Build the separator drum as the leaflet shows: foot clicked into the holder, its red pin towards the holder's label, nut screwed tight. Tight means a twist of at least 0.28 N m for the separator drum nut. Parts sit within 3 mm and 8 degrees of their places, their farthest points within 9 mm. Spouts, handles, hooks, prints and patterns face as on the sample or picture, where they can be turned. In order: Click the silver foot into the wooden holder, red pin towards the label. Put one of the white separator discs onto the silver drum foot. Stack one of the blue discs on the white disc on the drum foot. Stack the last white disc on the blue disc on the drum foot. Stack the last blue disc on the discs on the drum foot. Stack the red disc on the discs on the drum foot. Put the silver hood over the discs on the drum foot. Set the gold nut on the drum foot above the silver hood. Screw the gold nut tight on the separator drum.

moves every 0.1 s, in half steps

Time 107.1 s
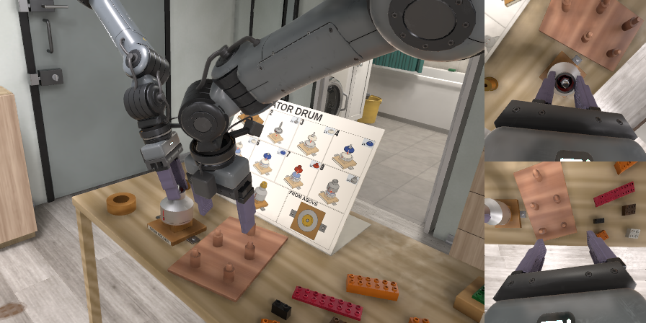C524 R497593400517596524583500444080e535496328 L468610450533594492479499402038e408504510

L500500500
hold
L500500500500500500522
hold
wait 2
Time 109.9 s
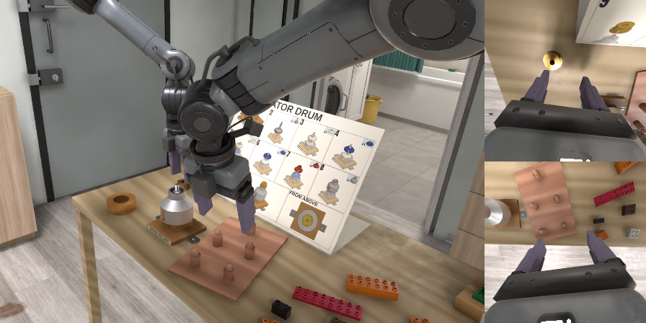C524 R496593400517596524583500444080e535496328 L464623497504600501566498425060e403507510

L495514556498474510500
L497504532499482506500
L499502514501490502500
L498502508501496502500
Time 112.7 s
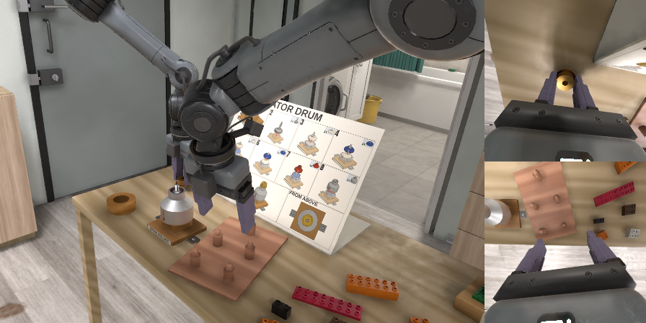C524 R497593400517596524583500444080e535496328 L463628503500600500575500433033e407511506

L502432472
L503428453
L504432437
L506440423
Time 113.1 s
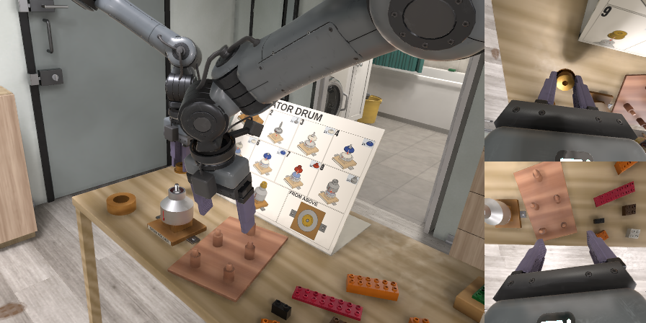C524 R496593400517596524583500444080e535496328 L464613492500600501575500433033e404506511

L507448417e516488500
L506458413e527492492
L505464409
L505470407
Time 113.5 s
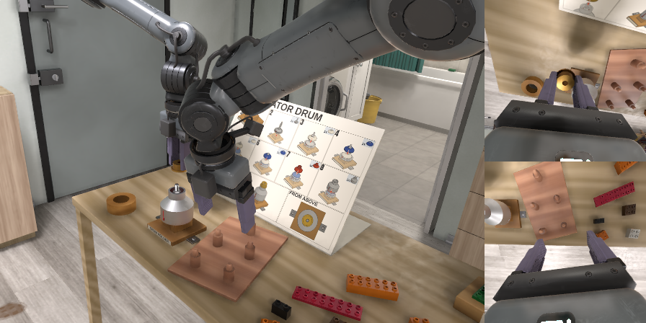C524 R497593400517596524583500444080e535496328 L465603472500600500575500433033e409504510

L505476407
L506482411e544506469
L506488419e550492471
L505496444e538492476
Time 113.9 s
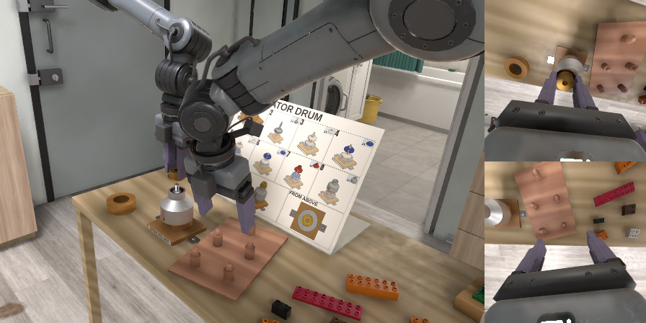C524 R497593399517596524583500444080e535496328 L467600454500600500574500433033e418505503

L503500468e520500484
L499502485
L499502494
L500500498
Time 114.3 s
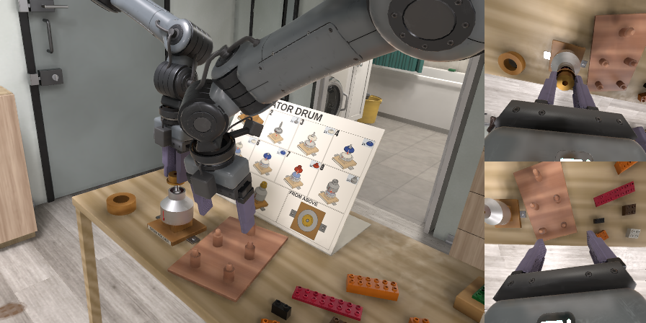C524 R496593400517596524583500444080e535496328 L467601451500600500575500433033e421505501

hold
hold
L502504500
L502510500
L502514500
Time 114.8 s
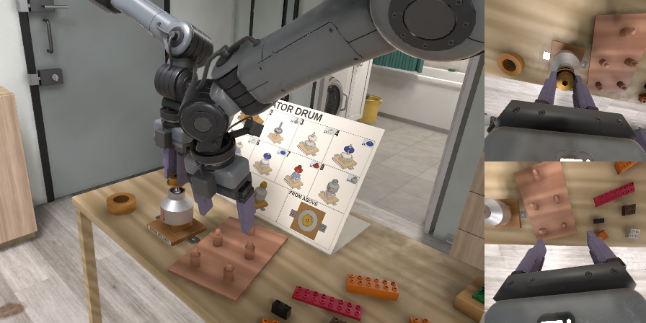C524 R497593400517596524583500444080e535496328 L467602451500600500575500433033e421506501

L502514500
L500514500
L500512500
L500506500
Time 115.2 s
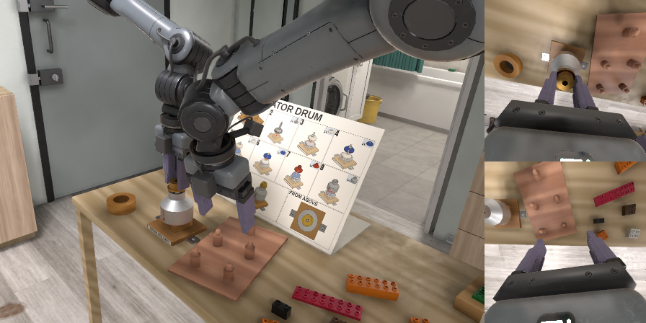C524 R496593400517596524583500444080e535496328 L467605451500600500574500433033e421507500

hold
hold
L500502500500542500500
L500502498500584500500
L500502498500600500500
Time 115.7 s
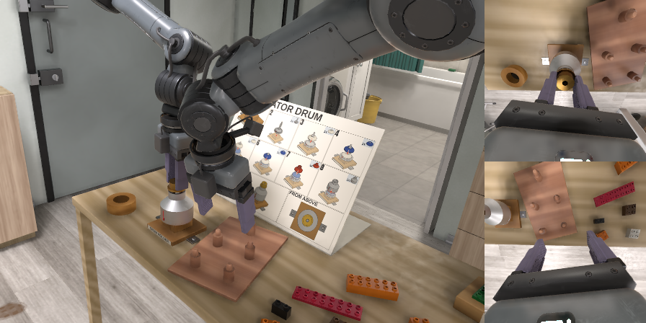C524 R497593400517596524583500444080e535496328 L467605451500600500551500414033e423505500

L500502498500600500500
L500502498500600500500
L500502498500600500500e525462498
L500502498500600500500
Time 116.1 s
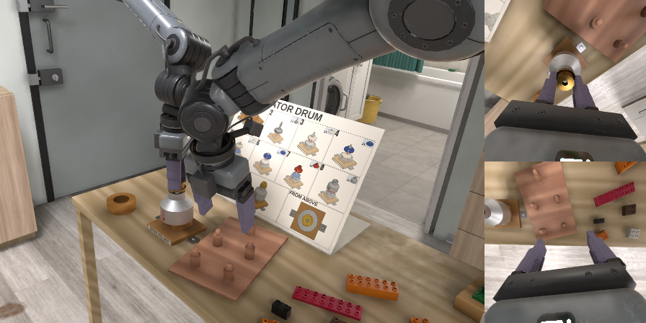C524 R496594400517596524583500444080e535496328 L467605451500600500477500403033e428497499

L500500498500600500500
L500500498500600500500
L500500498500600500500
L500500498500600500500
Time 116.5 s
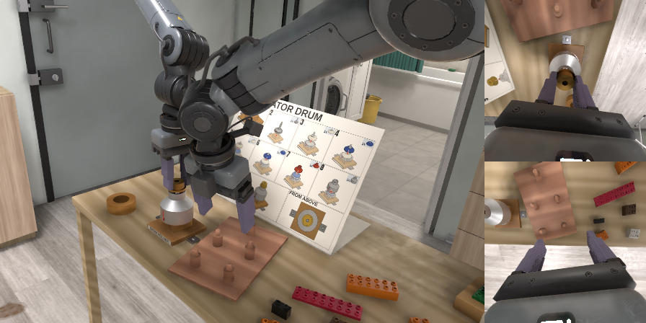C524 R496594400517596524583500444080e535496328 L467605450500600500416500445033e433490498

L500500500500600500500e514480491
L500500500500600500500
L500500500500600500500
L500500500500600500500
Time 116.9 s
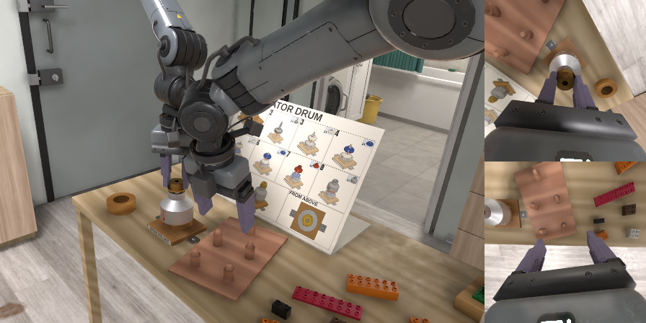C524 R496593400517596524583500444080e535496328 L467605450500600500402500519033e437484495

L500500500500596500510
L500500500500574500500
L500500500500548500500
L500500500500524500500
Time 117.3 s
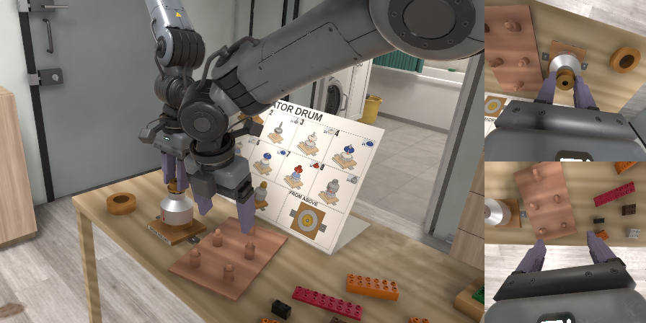C524 R496593400517596524583500444080e535496328 L467605450500600500427500568043e441478491

L500500500500500500500
L500500500500454500500
L500500500500412500500
L500500500500394500500
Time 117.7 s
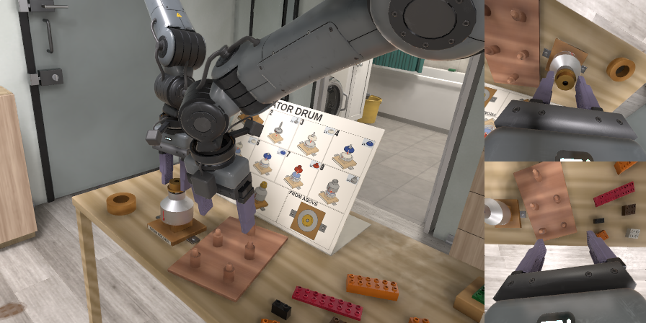C524 R497593400517596524583500444080e535496328 L467605450500600500410500543043e438481494

L500500500500390500500
L500502500500390500500
L500502502500390500500
L500500500500392500500
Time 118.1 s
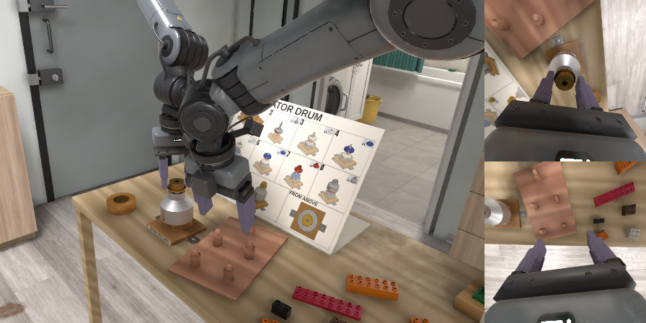C524 R497593400517596524583500444080e535496328 L467605450500600500408500461043e432490498

L500500500500392500500
L500500500500392500500
L500500500500390500500
L500500500500390500500
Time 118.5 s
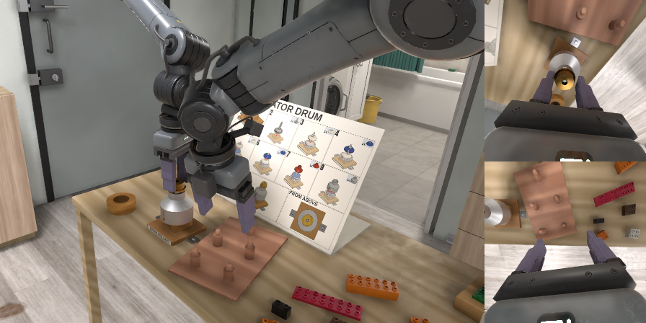C524 R497593400517596524583500444080e535496328 L467605450500600500466500406043e426499500

L500500500500390500500
L500500500500392500500
L500502500500390500500
L500502500500390500500
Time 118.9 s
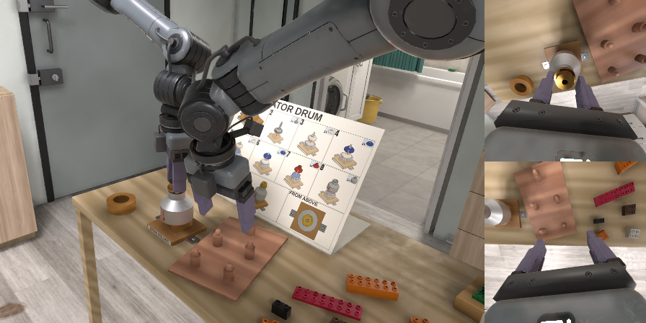C524 R497593400517596524583500444080e535496328 L467605450500600500547500412043e420507500

L500500500500390500500
L500500500500390500500e493516496
L500500500500392500500e498504500
L502498500500392500500e502496500
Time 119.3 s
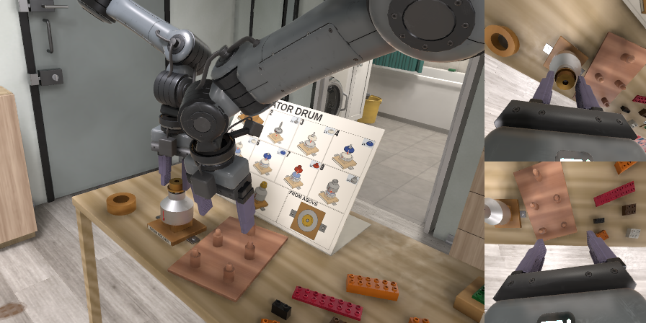C524 R496593400517596524583500444080e535496328 L467605450500600500597500475043e418511499

L500500500500390500500e502498499
L500500500500390500500e502500500
L500500500500390500500e502498500
L500500500500390500500e500500500
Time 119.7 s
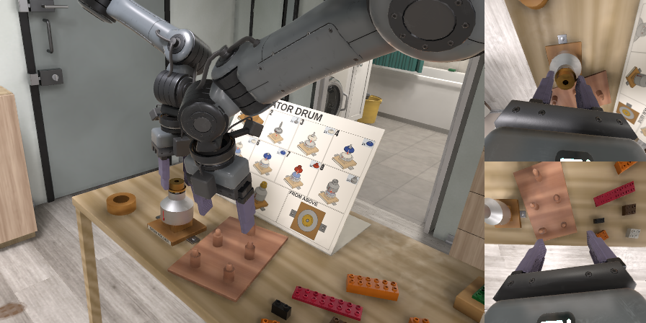C524 R496593400517596524583500444080e535496328 L467605450500600500583500555043e418511499

L500500500500390500500e502498500
L500500500500390500500e500500500
L502500500498392500500e500500500
L500502500498392500500e496504499
